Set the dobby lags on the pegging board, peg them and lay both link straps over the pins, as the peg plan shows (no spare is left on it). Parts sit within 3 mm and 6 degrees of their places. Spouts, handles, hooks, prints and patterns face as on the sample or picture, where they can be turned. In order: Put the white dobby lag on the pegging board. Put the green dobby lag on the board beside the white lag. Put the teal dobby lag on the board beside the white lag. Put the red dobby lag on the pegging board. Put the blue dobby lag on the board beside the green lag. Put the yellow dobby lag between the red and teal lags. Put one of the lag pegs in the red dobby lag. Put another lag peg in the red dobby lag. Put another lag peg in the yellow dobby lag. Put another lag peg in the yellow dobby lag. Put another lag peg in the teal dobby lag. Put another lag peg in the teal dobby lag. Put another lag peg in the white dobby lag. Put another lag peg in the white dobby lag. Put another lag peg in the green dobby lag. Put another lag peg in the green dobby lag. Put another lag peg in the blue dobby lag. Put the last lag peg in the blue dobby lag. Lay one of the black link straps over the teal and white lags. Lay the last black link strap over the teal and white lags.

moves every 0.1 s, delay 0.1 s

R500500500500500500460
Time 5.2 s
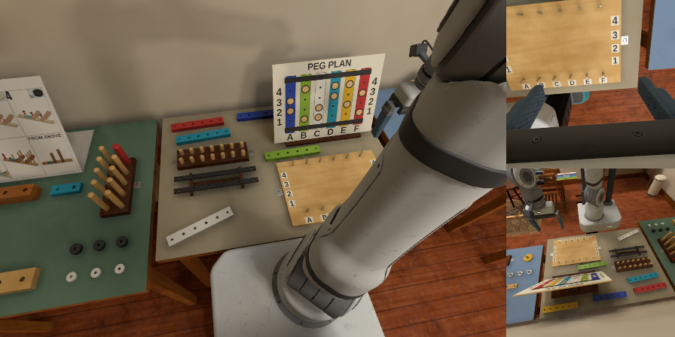C557 R588610349500600499599500517110e538511281

R495501499500501500460
R486504498500504500460
R474507496500507500460
R462511494500510500460
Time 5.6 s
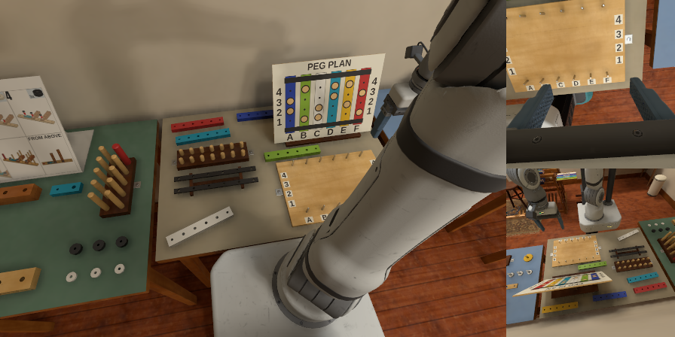C557 R582612348500600499599500511081e536511279

R456513493500511500460
R454513493500512501500
R454513493500512501500
R454513493500512501500
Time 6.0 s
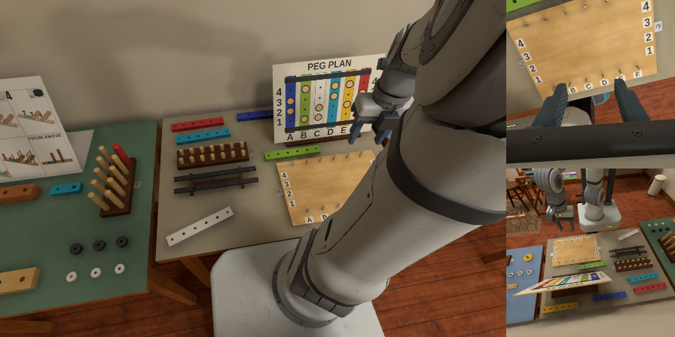C557 R564618346500600499600500495045e532511273

R453513492500512501500
R454513493501512501500
R454513492500512501500
R454513492500512501500
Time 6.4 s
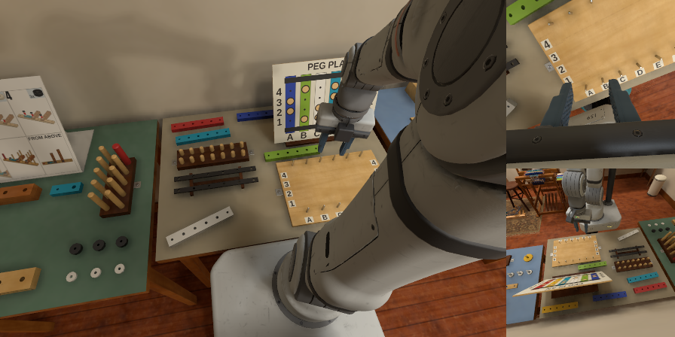C557 R544623342500600499597500477041e531511268

R453513492500512501500
R453514491500512501500
R454514491500512501500
R454513491500513501500
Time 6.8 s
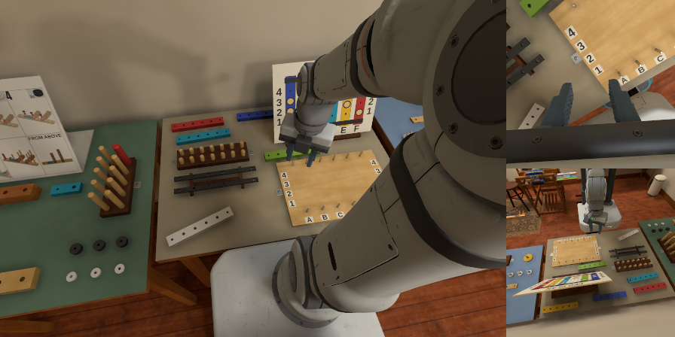C557 R525629339500600500592499461041e532511268

R454513491500513501500
R454513490500512501500
R454514489500512501500
R454514488500512501500
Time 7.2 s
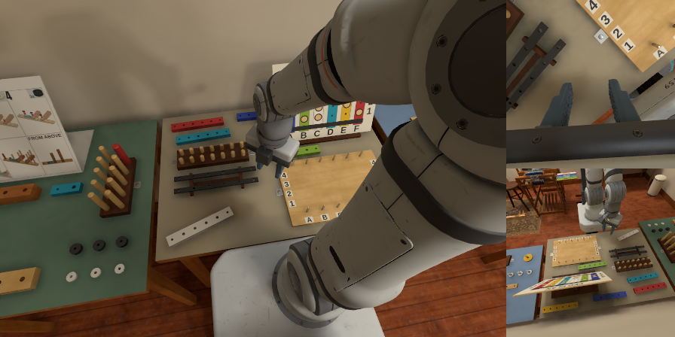C557 R506634335501600500583499445041e531511273

R455515486500513501500
R457516484499513501500
R459518481499512501500
R459519480500512501500
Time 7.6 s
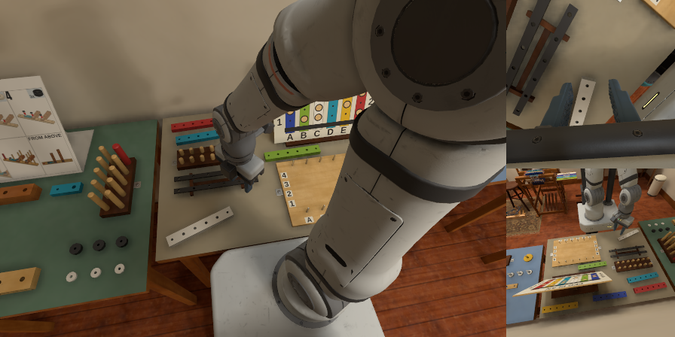C557 R489641328501600500572499431041e525511280

R461520477500513501500
R463520476500513501500
R464521475499512501500
R465522474499512501500
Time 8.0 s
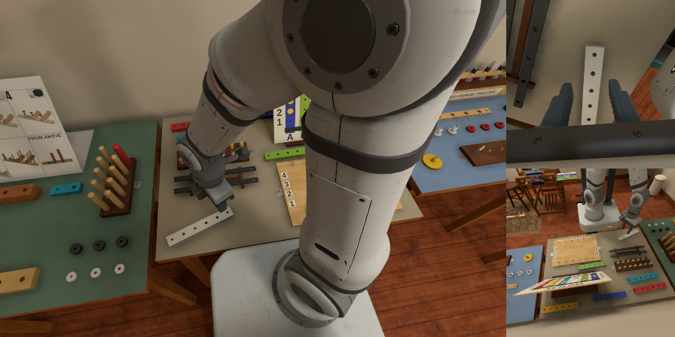C557 R473650318501600500559500419041e513513286

R470520477500511501500
R477515482500508501500
R486509490499505501500
hold
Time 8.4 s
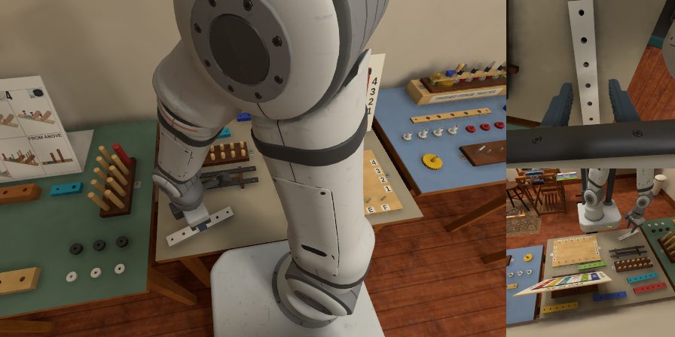C557 R464656311500600500548500412041e503516288

R499501499500500500500
hold
hold
R500501501
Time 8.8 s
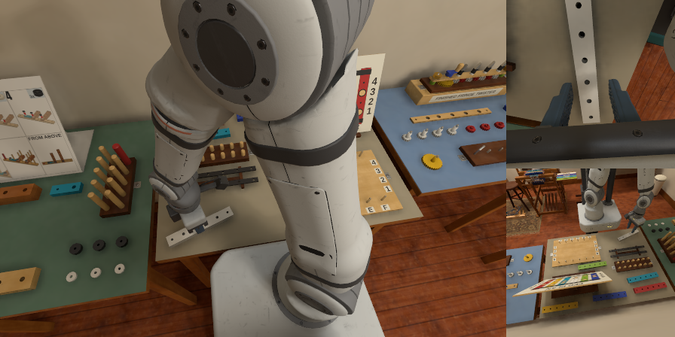C557 R463656311500600500548500412041e503516288

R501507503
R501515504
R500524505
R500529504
